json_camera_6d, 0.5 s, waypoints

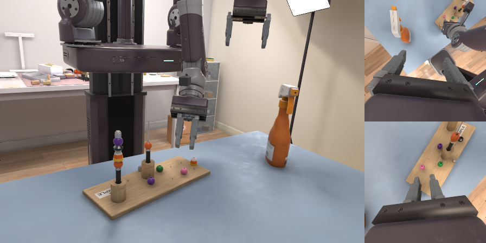R 7 55 704, -13 92 -36, -99 -11 6, 25. L 187 -235 813, -14 98 -10, -98 -12 18, 94. Base. Camera 330, 6 -95 -30
{"right": {"position": [0.007, 0.055, 0.704], "rotation": [-0.015, -0.367, -0.930, -0.992, -0.114, 0.061], "gripper": 0.025}, "left": {"position": [0.187, -0.235, 0.813], "rotation": [-0.169, -0.126, -0.978, -0.976, -0.118, 0.184], "gripper": 0.094}, "base": [0.000, 0.000, 0.000]}

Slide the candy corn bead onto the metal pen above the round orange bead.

{"right": {"position": [0.033, 0.067, 0.723], "rotation": [-0.015, -0.363, -0.932, -0.992, -0.108, 0.058], "gripper": 0.025}, "left": {"position": [0.187, -0.235, 0.813], "rotation": [-0.169, -0.127, -0.977, -0.976, -0.117, 0.184], "gripper": 0.094}, "base": [0.000, 0.000, 0.000]}
